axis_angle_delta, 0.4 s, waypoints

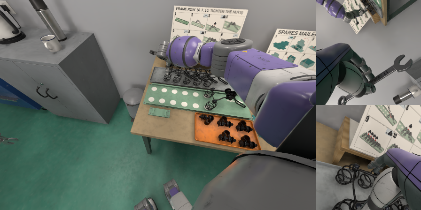R 633 -431 88, 5 -11 -99, 43 -89 12, 96, tips 15 -11 123, 24 105 124, 6 105 125, -10 41 65. L 494 345 239, 100 -1 0, 1 100 0, 7, tips 14 -37 125, 22 -59 126, 4 -59 126, -10 -41 66. Base. Head -30 55. Camera 134 -36 559, 50 -29 -82, -50 -87 0

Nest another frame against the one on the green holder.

right position: 0.2 -0.2 -1.6; rotation: -0.26 -0.84 -0.48 0.4; thumb: 0.0 -0.1 0.0; index: 0.0 0.1 0.0; middle: 0.0 0.0 0.0; ring: 0.0 0.0 0.0
left position: 0.0 0.0 0.0; gripper: 0.0; thumb: 0.2 -1.8 -0.6; index: -0.1 0.9 -0.3; middle: 0.0 0.7 -0.3; ring: 0.0 0.0 -0.1
base: 0.0 0.0 0.0
